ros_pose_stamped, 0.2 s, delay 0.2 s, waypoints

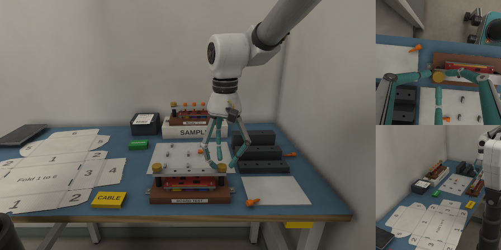R 282 -468 98, -1 0 -100, 35 94 0, 36, tips 0 -25 199, 21 12 199, -21 13 199. Base. Camera -218 -435 435, 91 11 -41, 10 -99 -4
pose: {position: {x: 0.2819, y: -0.4677, z: 0.0983}, orientation: {x: -0.177, y: -0.984, z: -0.001, w: 0.004}}
gripper: {position: 0.0363}
thumb: {thumb_x: 0.0000, thumb_y: -0.0245, thumb_z: 0.1994}
index: {index_x: 0.0214, index_y: 0.0122, index_z: 0.1994}
middle: {middle_x: -0.0209, middle_y: 0.0128, middle_z: 0.1989}
base: {forward: 0.0000, left: 0.0000, turn_left: 0.000}

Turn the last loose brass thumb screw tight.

pose: {position: {x: 0.2821, y: -0.4643, z: 0.0990}, orientation: {x: -0.181, y: -0.984, z: -0.001, w: 0.004}}
gripper: {position: 0.0369}
thumb: {thumb_x: 0.0000, thumb_y: -0.0240, thumb_z: 0.1994}
index: {index_x: 0.0213, index_y: 0.0119, index_z: 0.1993}
middle: {middle_x: -0.0215, middle_y: 0.0129, middle_z: 0.1999}
base: {forward: -0.0001, left: -0.0001, turn_left: -0.001}
